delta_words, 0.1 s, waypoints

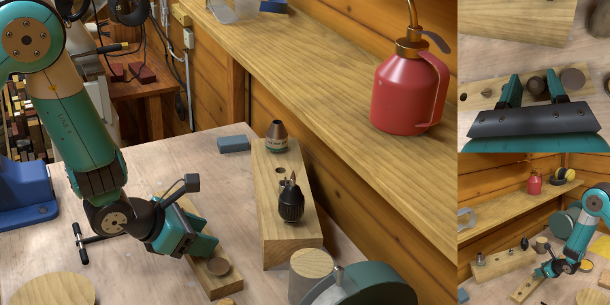R -58 651 743, 74 59 32, 40 0 -92, 46. Camera 703, -1 54 84, 100 2 0

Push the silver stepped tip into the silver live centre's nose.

R right 2 down 3 away 1 tipaway 0
